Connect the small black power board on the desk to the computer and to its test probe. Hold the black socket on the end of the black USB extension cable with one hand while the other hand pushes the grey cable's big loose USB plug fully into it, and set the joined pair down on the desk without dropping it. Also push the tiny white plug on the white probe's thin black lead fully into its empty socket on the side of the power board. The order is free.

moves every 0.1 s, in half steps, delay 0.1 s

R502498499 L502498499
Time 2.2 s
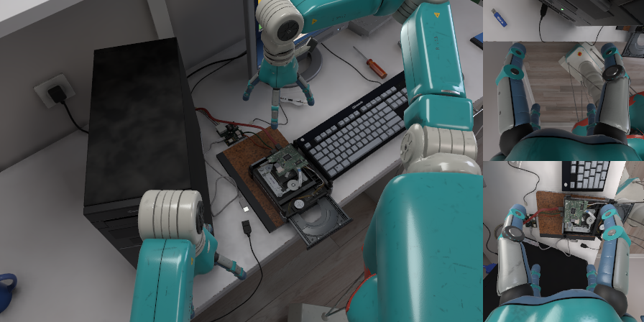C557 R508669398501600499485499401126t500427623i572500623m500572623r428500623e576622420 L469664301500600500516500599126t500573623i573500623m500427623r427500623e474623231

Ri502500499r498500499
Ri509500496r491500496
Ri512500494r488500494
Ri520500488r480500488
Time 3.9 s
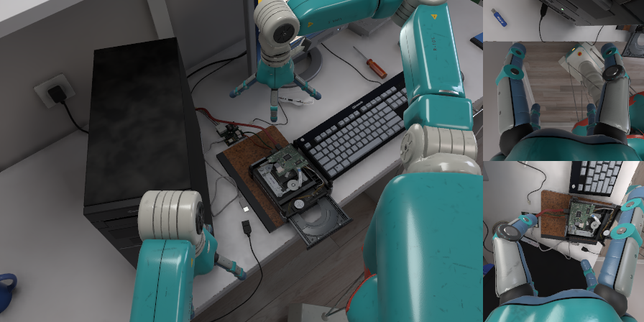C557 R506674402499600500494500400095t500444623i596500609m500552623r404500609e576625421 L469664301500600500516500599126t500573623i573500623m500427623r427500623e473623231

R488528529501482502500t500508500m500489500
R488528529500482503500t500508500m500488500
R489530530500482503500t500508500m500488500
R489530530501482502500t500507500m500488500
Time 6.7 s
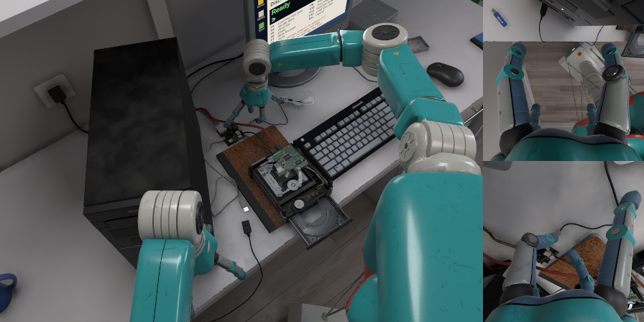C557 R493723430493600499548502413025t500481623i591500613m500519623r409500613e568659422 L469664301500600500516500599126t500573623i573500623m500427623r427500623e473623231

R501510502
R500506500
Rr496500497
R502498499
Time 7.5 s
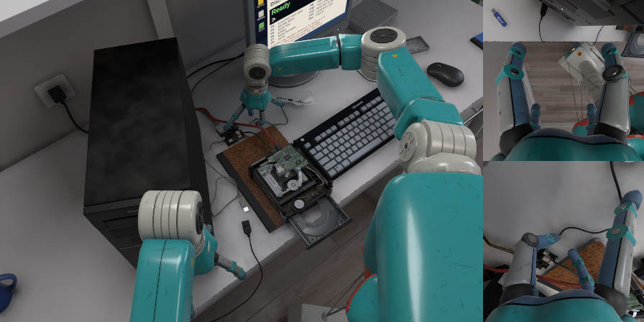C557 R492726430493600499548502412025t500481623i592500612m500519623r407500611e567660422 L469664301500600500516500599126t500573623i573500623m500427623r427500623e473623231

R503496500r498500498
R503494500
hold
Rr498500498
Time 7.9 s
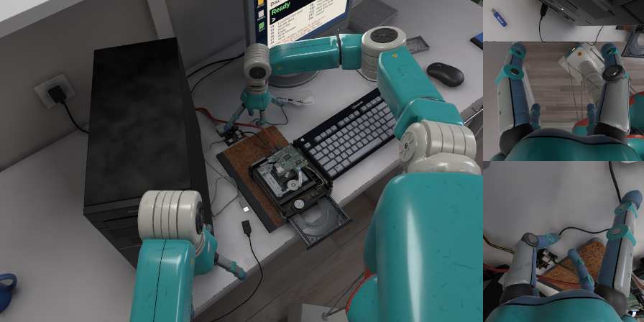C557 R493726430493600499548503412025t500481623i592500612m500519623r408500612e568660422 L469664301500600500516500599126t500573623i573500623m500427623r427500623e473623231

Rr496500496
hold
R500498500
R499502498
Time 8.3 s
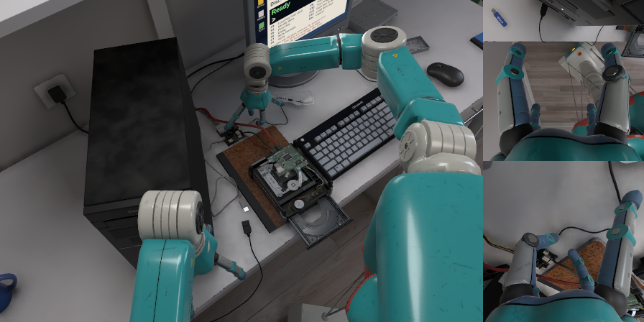C557 R493725430493600499548503412025t500481623i592500612m500519623r408500612e568660422 L469664301500600500516500599126t500573623i573500623m500427623r427500623e473623231

R499506498
R497510500
R494514500
R494516500
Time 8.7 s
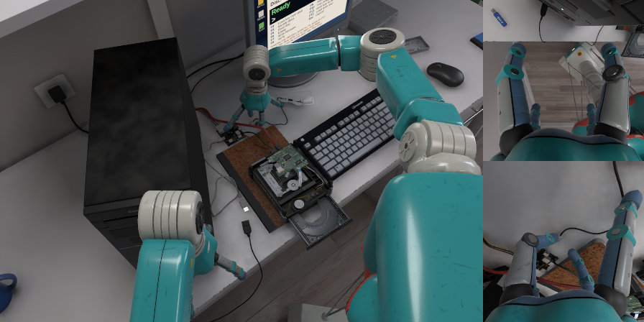C557 R492727430493600499548502413025t500481623i592500612m500519623r408500612e567661422 L469664301500600500516500599126t500573623i573500623m500427623r427500623e473623231

R497514500
R500510500
R502508499
R502506499
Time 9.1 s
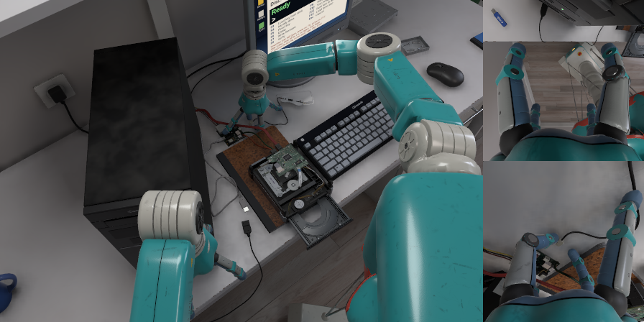C557 R491731430493600499548502413025t500481623i592500612m500519623r408500612e566664421 L469664301500600500516500599126t500573623i573500623m500427623r427500623e473623231

hold
Rm500501501
hold
hold
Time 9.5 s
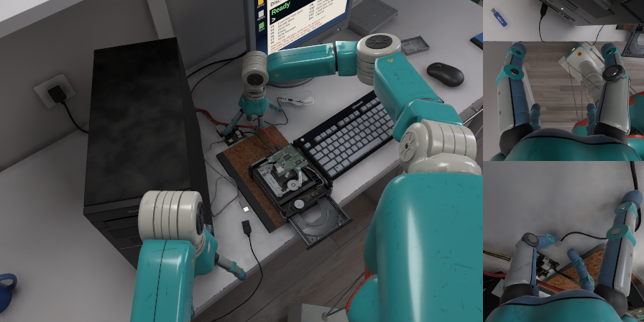C557 R491731430493600499548502413024t500481623i592500612m500518622r408500612e566664421 L470664301500600500516500599126t500573623i573500623m500427623r427500623e473623231

R501502502m500502502
R501500502t500504500m500499501
Rm500497501
R503500500t500505500m500496500 L501496502
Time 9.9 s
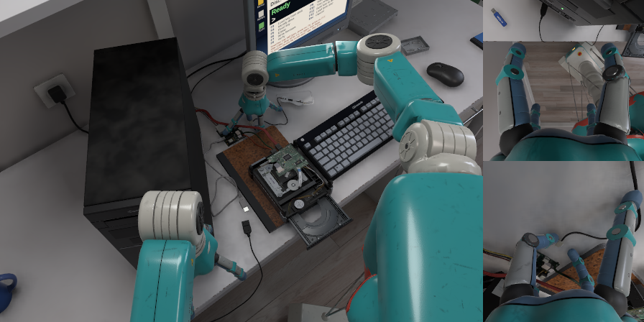C557 R491731430493600499548502413024t500481623i592500612m500518623r408500612e566664421 L470664301500600500516500599126t500573623i573500623m500427623r427500623e473623231

Rm500496500
Rt500502499m500497499
Rt500505498i502500498m500492497r498500498
Rt500508496i499500501m500488494r501500501
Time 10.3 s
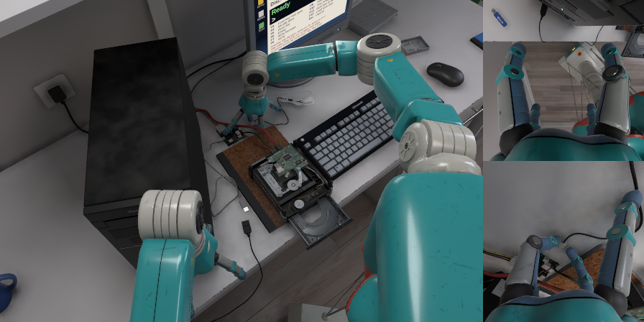C557 R491731430493600499548502413015t500486623i592500612m500515623r408500612e566664421 L470664301500600500516500599126t500573623i573500623m500427623r427500623e474623231

Rt500508496i497500503r503500503
Ri496500503m500492496r504500503
Ri496500503r504500503
Rt500502499i497500502m500498499r503500502
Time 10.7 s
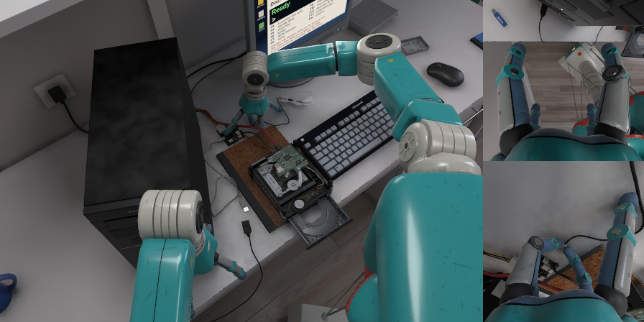C557 R491731430493600499548503412005t500491621i589500615m500509620r411500615e566664421 L469664301500600500516500599126t500573623i573500623m500427623r427500623e474623231

Rt500501500i499500501r501500501
Ri501500499r499500499
Rr499500499
Rt500502499i502500499r499500499
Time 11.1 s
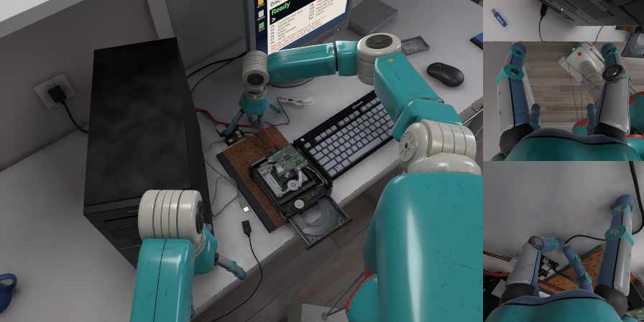C557 R491731430493600499548503412006t500490621i588500616m500509620r412500616e566664421 L470664301500600500516500599126t500573623i573500623m500427623r427500623e474623231

hold
Rr496500497
hold
hold
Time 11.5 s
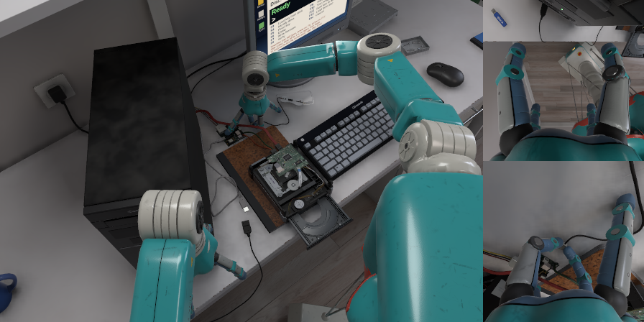C557 R491731430493600499548503412005t500490621i588500615m500509620r414500617e566664421 L469664301500600500516500599126t500573623i573500623m500427623r427500623e474623231

R500494500
R499490498i499500500
R495488497500502500500
R493490495499504498500t500502499i498500501m500498499
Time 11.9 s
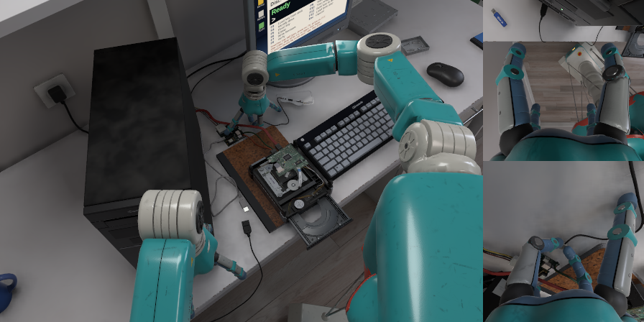C557 R491730430493600499548502412004t500491621i589500615m500508620r413500616e566664421 L469664301500600500516500599126t500573623i573500623m500427623r427500623e474623231

R490492495497508497500t500503499i495500503m500496499r499500499
R486494493496510498500i494500503m500495498r500500499
R485494492496512498500t500503499i494500503r501500500
R488496492497510497500t500494503i510500493m500507504r493500494
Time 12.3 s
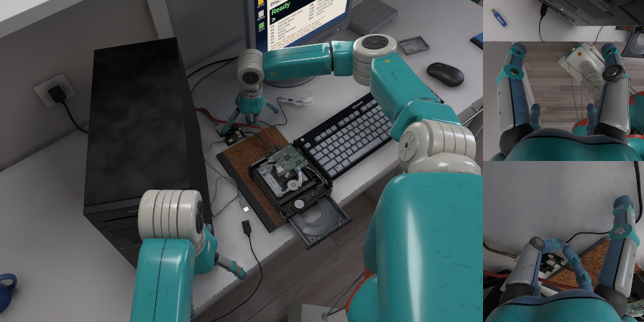C557 R489729428494600497544500410000t500493620i584500617m500506619r415500617e563664421 L469664301500600500516500599126t500573623i573500623m500427623r427500623e474623231

R489498493499508498500
R490500495
R493500495i506500495
R496500495
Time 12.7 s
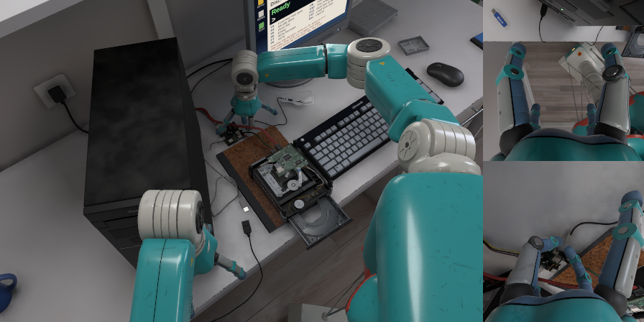C557 R486729427495600496538498408010t500488623i593500611m500511623r412500616e560666420 L469664301500600500516500599126t500573623i573500623m500427623r427500623e474623231

hold
Rm500501500
R500498500
hold
Rr496500497
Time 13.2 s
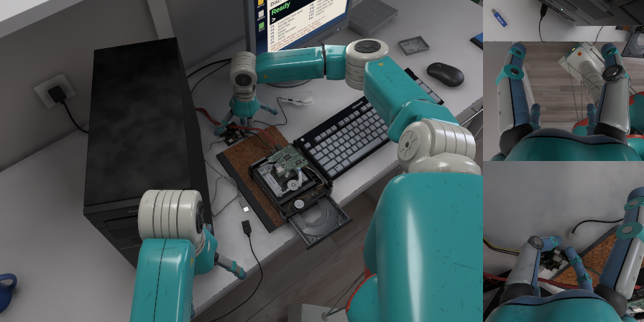C557 R485730427495600496538498408013t500487623i596500609m500513623r412500615e559666420 L469664301500600500516500599126t500573623i573500623m500427623r427500623e474623231

Rt500497500m500503500
R503494500m500504500r496500497
R504494502r497500497
R507492502500498500500m500504501r497500497
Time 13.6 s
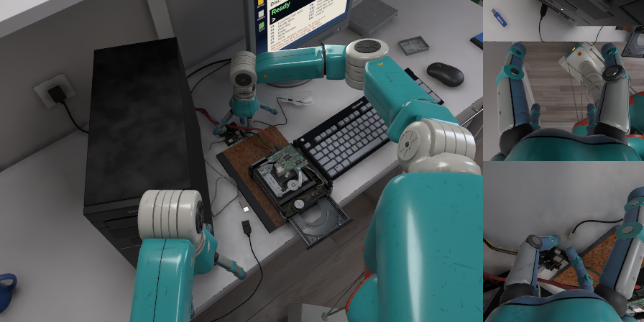C557 R485729427495600496538498408017t500484623i596500609m500515623r408500612e559666420 L469664302500600500516500599126t500573623i573500623m500427623r427500623e474623231

R511492504501494502500r497500497e510500502
R512492505504490502500r494500494e517500501
R512496505504486502500
R512496505505486503500
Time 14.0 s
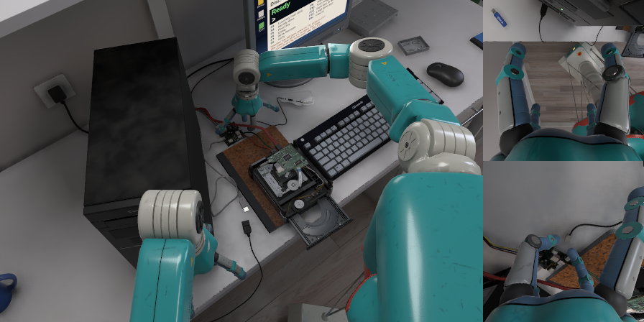C557 R487728428494600497543500410020t500484623i596500609m500517623r408500612e561666420 L469664302500600500516500599126t500573623i573500623m500427623r427500623e474623231

R514498504505486503500m500499500r497500497
R511500504505486503500r497500497
R508502504503488503500m500498500
R507504502501494502500
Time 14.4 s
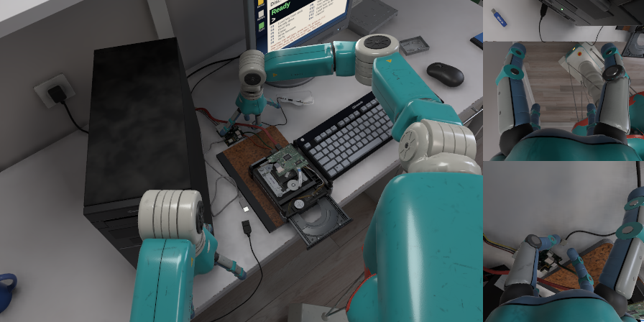C557 R489729429492600500553505415019t500484623i596500609m500517623r407500612e565664421 L470664301500600500516500599126t500573623i573500623m500427623r427500623e474623231

R504506502501498502500
R503508500
R503508500
R503506500
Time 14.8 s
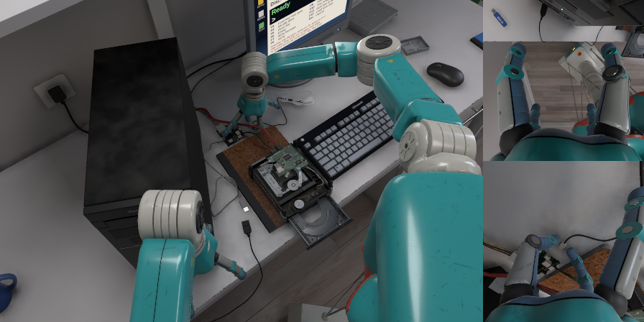C557 R490731429491600501554505416018t500484623i596500609m500516623r407500612e566664421 L469664301500600500516500599126t500573623i573500623m500427623r427500623e474623231

hold
R501504502
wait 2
Rt500504500m500497500
R501502502t500505500m500496500
Rt500505500
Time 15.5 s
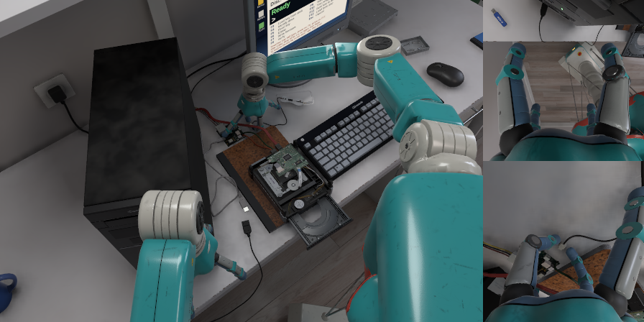C557 R490731429491600501554505416017t500485623i596500609m500515623r407500612e566665421 L470664301500600500516500599126t500573623i573500623m500427623r427500623e474623231

Rt500504500m500497501
Rt500501499m500500501
Rt500503499i498500502m500498499r498500498
Rm500497499r499500499
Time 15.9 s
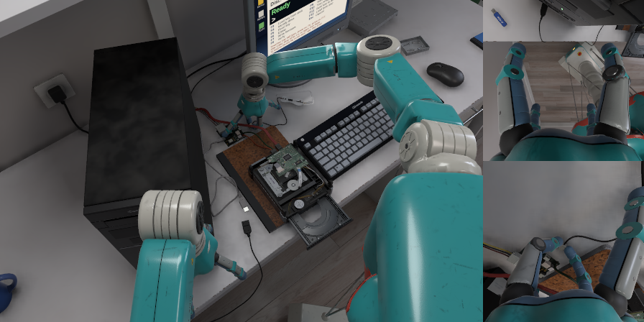C557 R490731429491600501554505416008t500490623i596500609m500511623r407500612e566665421 L470664301500600500516500599126t500573623i573500623m500427623r427500623e474623231

Ri497500503
Ri496500503r499500499
Ri496500503
hold
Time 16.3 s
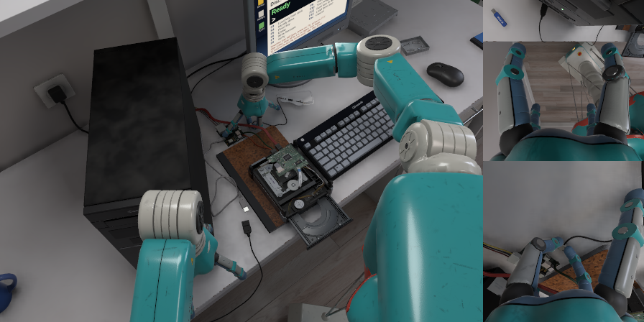C557 R490731429491600501554505416007t500490623i593500611m500510622r409500613e566665421 L470664301500600500516500599126t500573623i573500623m500427623r427500623e474623231

hold
hold
R503498500
R502496499
R500492500
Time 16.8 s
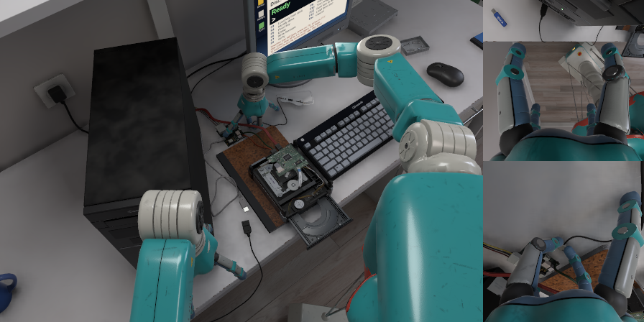C557 R490731429491600501554505416007t500490623i591500613m500510623r410500614e566665421 L469664301500600500516500599126t500573623i573500623m500427623r427500623e474623231

R499488498
R499488498500502500500
R499490498500506500500
R496494498500508500500
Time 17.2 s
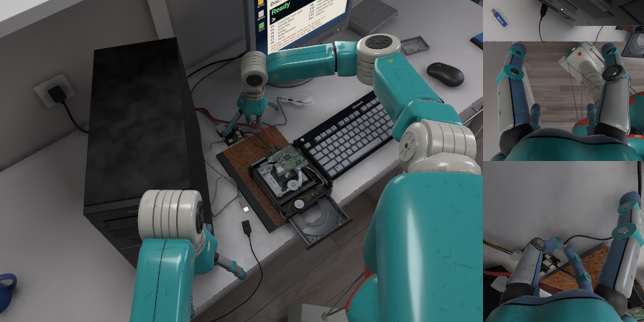C557 R490729429491600501553505416007t500490623i591500613m500510623r410500614e566664421 L469664301500600500516500599126t500573623i573500623m500427623r427500623e474623231

R495496497500510500500
R496498495500510500500
R497498497501510502500
R496498498501510502500
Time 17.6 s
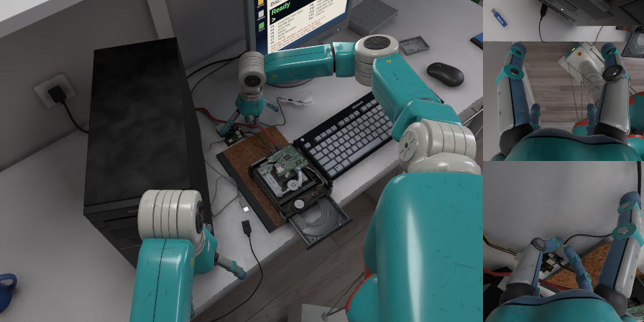C557 R488729428491600502546506411007t500490623i591500613m500510623r410500614e564665421 L469664301500600500516500599126t500573623i573500623m500427623r427500623e474623231

R496498498500510500500
R496496498500510500500
R496496498500510500500
R496498495500510500500
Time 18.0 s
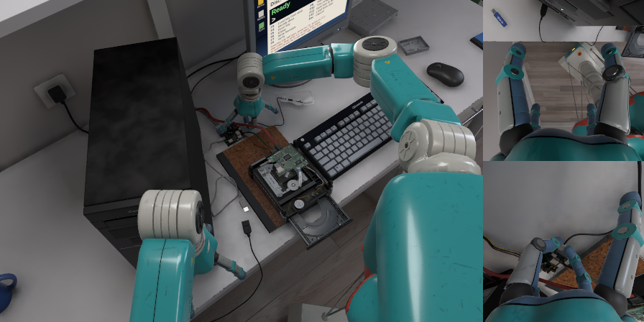C557 R487729428491600503540506409007t500490623i591500613m500510623r410500614e564665421 L469664301500600500516500599126t500573623i573500623m500427623r427500623e474623231

R496498495500510500500
R497498497500508500500
R497498500500506500500
R497498500500506500500
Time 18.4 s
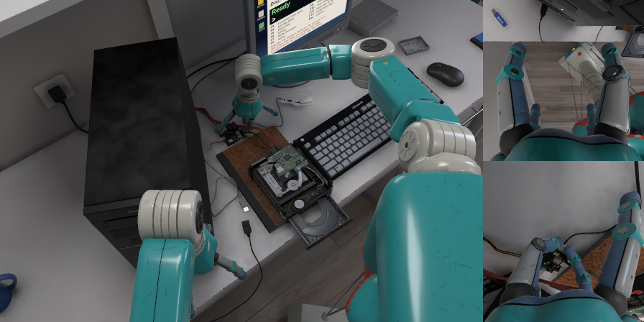C557 R486729427492600503534506406007t500490623i591500613m500510623r410500614e563666420 L469664301500600500516500599126t500573623i573500623m500427623r427500623e474623231

R499496498
hold
hold
hold
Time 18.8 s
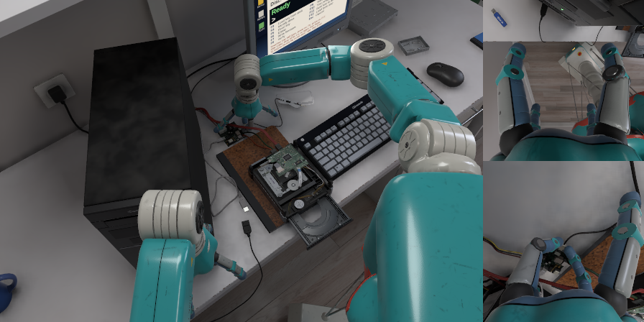C557 R486729427492600503532506405007t500490623i591500613m500510623r410500614e562666420 L469664301500600500516500599126t500573623i573500623m500427623r427500623e474623231

R500498500498502501500
R500498500497502500500
R499498498494500500500
R499498498492500499500
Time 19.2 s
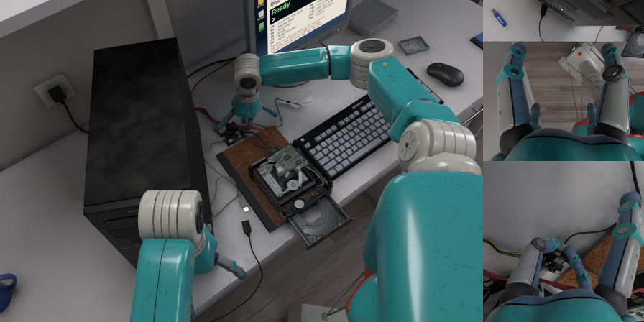C557 R486729427492600502531504405007t500490623i591500613m500510623r410500614e562666420 L470664301500600500516500599126t500573623i573500623m500427623r427500623e474623231

R499498498489500499500
R499498498489500499500
R499498498489500499500
R500498500492500499500
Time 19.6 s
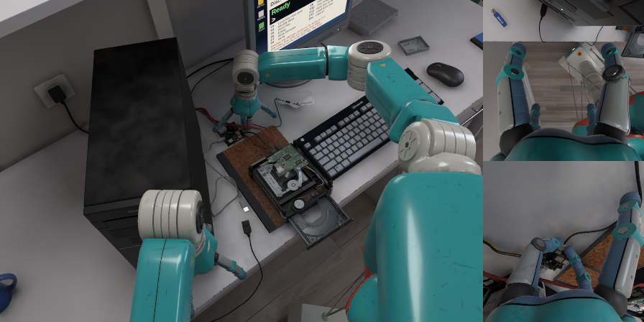C557 R485729427493600494531496405007t500490623i591500613m500510623r410500614e561667420 L469664301500600500516500599126t500573623i573500623m500427623r427500623e474623231

R500498500494500500500
hold
R502496499497500500500
hold
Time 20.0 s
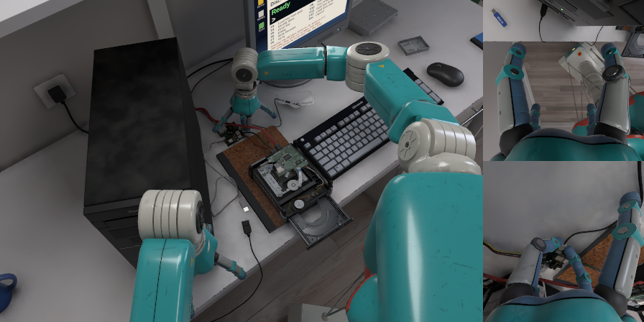C557 R485729427493599490532493405007t500490623i591500613m500510623r410500614e560668419 L469664301500600500516500599126t500573623i573500623m500427623r427500623e474623231

hold
R500498500t500503499i499500501
hold
R499498498500502500500
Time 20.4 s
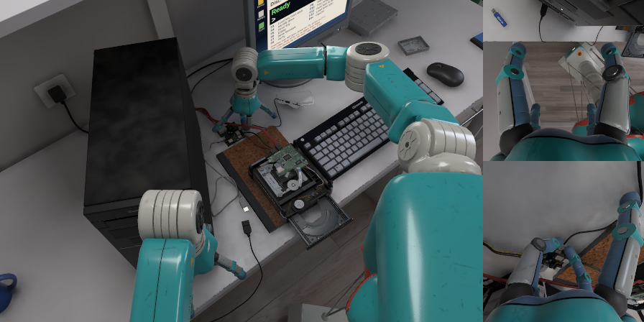C557 R485729427493599489532492405006t500491623i590500613m500510623r410500614e560668419 L469664301500600500516500599126t500573623i573500623m500427623r427500623e474623231

hold
R499496498
R499496498500502500500
R500498497
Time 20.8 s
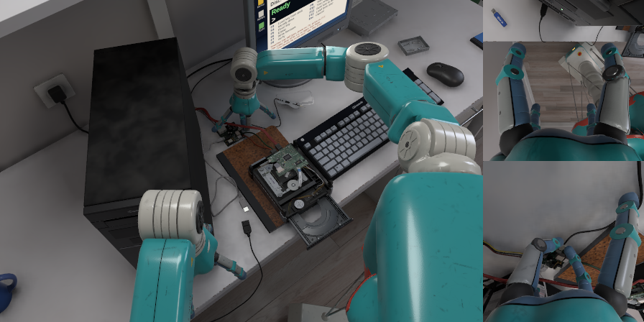C557 R485729427493599489531492405006t500491623i590500614m500511623r410500614e559668419 L469664301500600500516500599126t500573623i573500623m500427623r427500623e474623231

R500498497
hold
hold
hold
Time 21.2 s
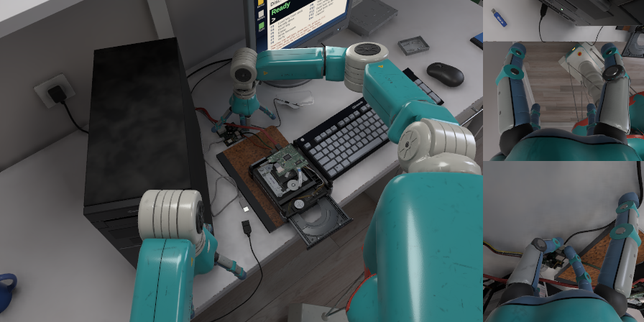C557 R484729426493599489530492405006t500491623i590500614m500511623r410500614e559668419 L469664301500600500516500599126t500573623i573500623m500427623r427500623e474623231

hold
hold
R501498502
hold
R503498500
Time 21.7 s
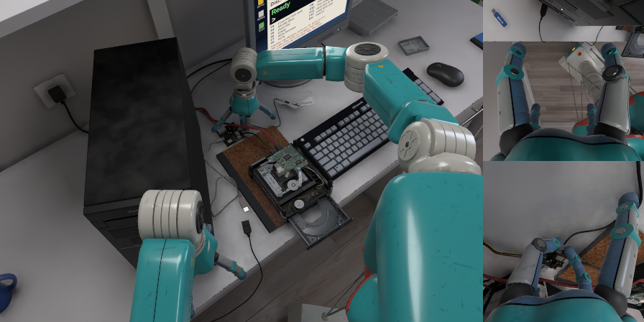C557 R484729427493599489530492405006t500491623i590500614m500511623r410500614e559668419 L469664301500600500516500599126t500573623i573500623m500427623r427500623e474623231

hold
hold
hold
Rt500504498i499500501m500495498r498500498
Ri498500501r499500499
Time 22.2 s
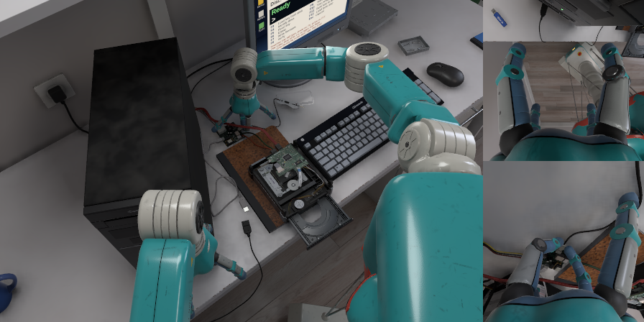C557 R485730427493599489530492405006t500491623i590500614m500511623r410500614e559668419 L469664301500600500516500599126t500573623i573500623m500427623r427500623e474623231

hold
hold
Rt500506497i497500502m500490495r499500499
Rt500507496i495500503r501500500
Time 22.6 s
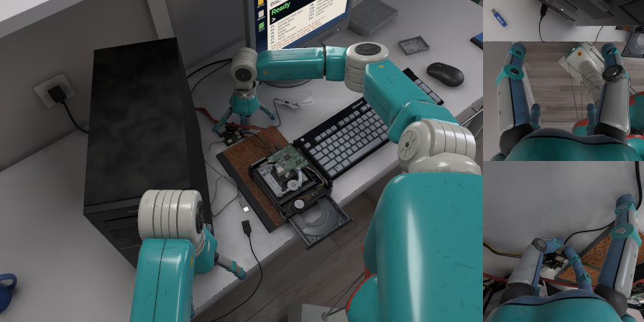C557 R485729427493599489530492405005t500492623i587500615m500510623r412500615e559668419 L469664301500600500516500599126t500573623i573500623m500427623r427500623e474623231

Ri494500503r501500501
Ri494500503
Ri496500503m500491495r499500499
Ri497500502
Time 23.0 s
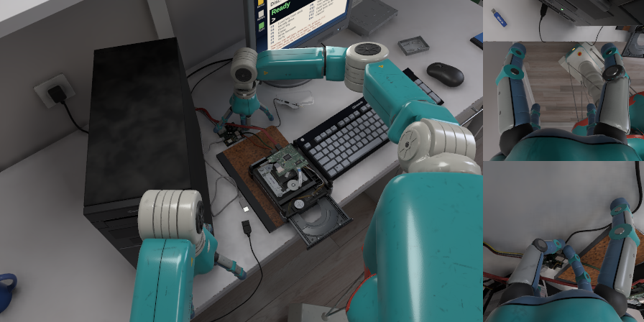C557 R485729427493599489530492405001t500494621i582500618m500508622r414500617e559668419 L469664301500600500516500599126t500573623i573500623m500427623r427500623e474623231

Ri496500502r501500500
Ri496500502r503500502
Rm500492496r505500503
R503496500t500502499i501500500m500494497
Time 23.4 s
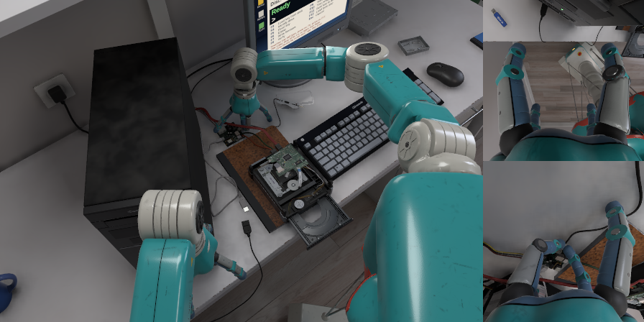C557 R485729427493599489530492405001t500494621i577500621m500508622r416500618e559668419 L469664301500600500516500599126t500573623i573500623m500427623r427500623e474623231

R504496502t500501500i503500498m500496498r501500500
R504498502503500500500i506500497r499500499
R504498502503498500500i506500497r497500498
R504498502503496500500i506500497r497500498
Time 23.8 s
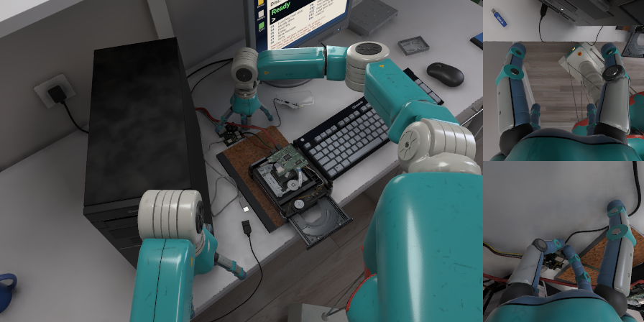C557 R485729427493599490530493405002t500493622i581500619m500508623r418500619e560668419 L469664301500600500516500599126t500573623i573500623m500427623r427500623e474623231

R504500502504494499500
R506500500506494498500
R503500500506494498500i502500499m500497498r498500499
R502500499507492499500i502500498r498500499
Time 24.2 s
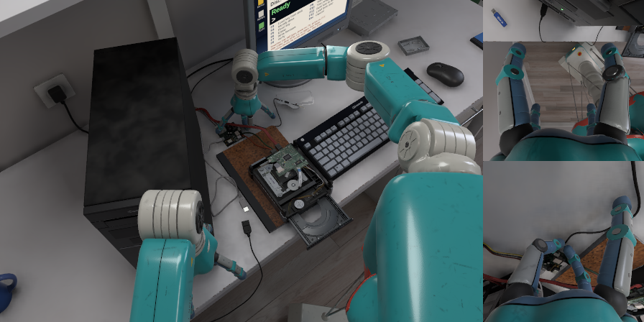C557 R486730427494600493534496406002t500493622i585500617m500508623r415500617e560667420 L469664301500600500516500599126t500573623i573500623m500427623r427500623e474623231

R502500499506492500500i502500498r498500499
R503500500504494499500i503500498m500497499r498500499
R503500500504494499500t500501500i502500498r498500499
R502500499504496499500i501500499
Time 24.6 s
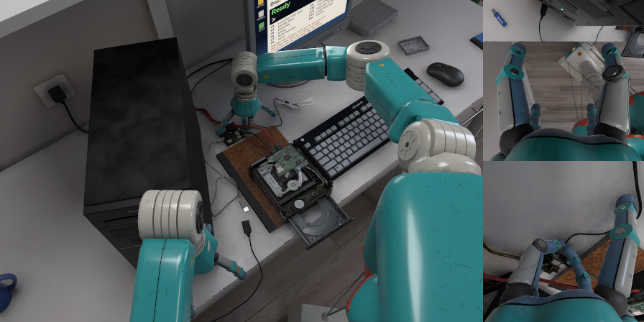C557 R486730427495600497539499408002t500493622i589500615m500509622r412500615e560667420 L470664301500600500516500599126t500573623i573500623m500427623r427500623e474623231

Rm500498499r498500498
Rt500502499i501500499m500498499r497500497
R503500500500498500500r497500498
Rr500500499
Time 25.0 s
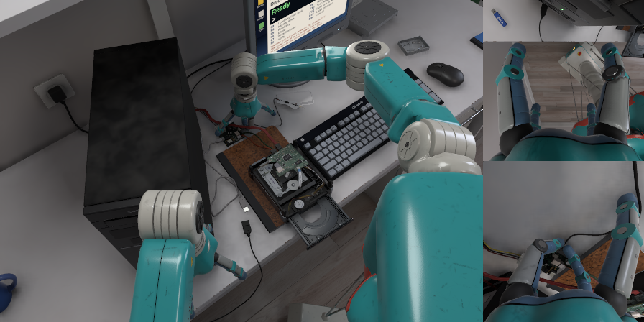C557 R486730427496600498540500409002t500493623i588500614m500508622r410500614e560667420 L469664301500600500516500599126t500573623i573500623m500427623r427500623e474623231

Ri501500500r501500501
hold
hold
R502502499
Rt500499500i501500499m500501500r499500499
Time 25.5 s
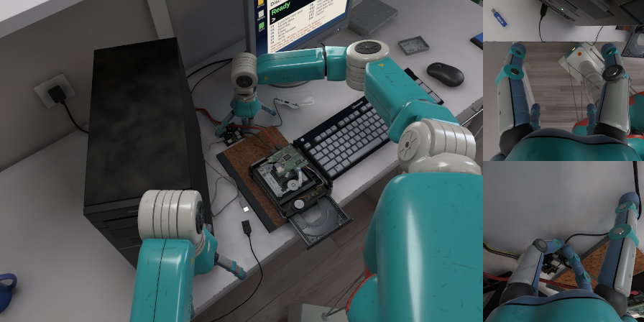C557 R486730427496600498541500409002t500493623i590500614m500508622r410500614e560667420 L469664301500600500516500599126t500573623i573500623m500427623r427500623e474623231

Rt500494500i504500496m500505500r496500496
Rt500491500i506500495m500508501r494500495
Rt500492500i506500495m500509501
Rm500509502
